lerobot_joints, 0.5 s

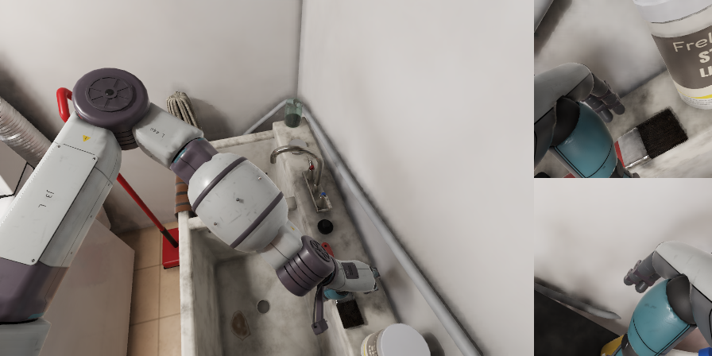R joints 1 134 64 99 107 -81 48, 660 -212 585, 0 0 -100, 100 0 0, 119, tips 21 -14 152, 30 130 154, 6 130 155. L joints -30 116 41 122 52 -48 74, 677 316 48, -1 0 -100, -100 0 1, 92, tips 22 -2 154, 30 -115 155, 6 -113 154. Torso joints 423. Camera 483 193 764, 9 58 -81, 98 -21 -4
{"right_j1.pos": 1.4, "right_j2.pos": 134.0, "right_j3.pos": 63.7, "right_j4.pos": 99.1, "right_j5.pos": 106.6, "right_j6.pos": -80.6, "right_j7.pos": 47.7, "right_grip.pos": 100, "right_thumb_x.pos": 21.3, "right_thumb_y.pos": -13.5, "right_thumb_z.pos": 151.9, "right_index_x.pos": 30.0, "right_index_y.pos": 129.6, "right_index_z.pos": 153.6, "right_middle_x.pos": 5.7, "right_middle_y.pos": 130.2, "right_middle_z.pos": 154.5, "left_j1.pos": -29.9, "left_j2.pos": 115.8, "left_j3.pos": 40.7, "left_j4.pos": 122.0, "left_j5.pos": 52.0, "left_j6.pos": -48.5, "left_j7.pos": 73.9, "left_grip.pos": 77, "left_thumb_x.pos": 21.7, "left_thumb_y.pos": -1.9, "left_thumb_z.pos": 153.6, "left_index_x.pos": 29.7, "left_index_y.pos": -114.6, "left_index_z.pos": 155.0, "left_middle_x.pos": 6.0, "left_middle_y.pos": -113.2, "left_middle_z.pos": 154.4, "t1.pos": 422.7}

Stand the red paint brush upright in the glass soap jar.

{"right_j1.pos": 1.3, "right_j2.pos": 134.1, "right_j3.pos": 63.7, "right_j4.pos": 99.0, "right_j5.pos": 106.6, "right_j6.pos": -80.6, "right_j7.pos": 47.7, "right_grip.pos": 100, "right_thumb_x.pos": 21.2, "right_thumb_y.pos": -13.5, "right_thumb_z.pos": 151.9, "right_index_x.pos": 30.0, "right_index_y.pos": 129.5, "right_index_z.pos": 153.6, "right_middle_x.pos": 5.7, "right_middle_y.pos": 130.2, "right_middle_z.pos": 154.5, "left_j1.pos": -33.6, "left_j2.pos": 116.9, "left_j3.pos": 40.4, "left_j4.pos": 120.5, "left_j5.pos": 47.7, "left_j6.pos": -46.4, "left_j7.pos": 77.0, "left_grip.pos": 60, "left_thumb_x.pos": 21.8, "left_thumb_y.pos": -11.0, "left_thumb_z.pos": 153.6, "left_index_x.pos": 29.7, "left_index_y.pos": -103.4, "left_index_z.pos": 155.0, "left_middle_x.pos": 6.0, "left_middle_y.pos": -102.9, "left_middle_z.pos": 154.4, "t1.pos": 422.7}
